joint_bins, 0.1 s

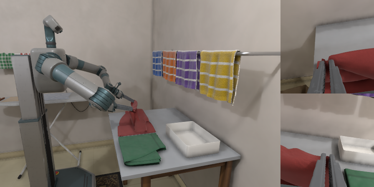R joints 64 43 -115 135 -27 -98 107, 573 -189 984, 96 0 -27, 0 -100 0, 8. L joints 70 41 -107 119 0 -77 103, 664 188 931, 84 0 -54, 1 -100 0, 10. Torso joints 798. Base. Camera 349 -1352 1392, 24 94 -24, 97 -25 0

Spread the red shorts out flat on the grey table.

114 128 131 121 111 128 127 9 121 128 125 127 113 125 133 11 129 128 128 128
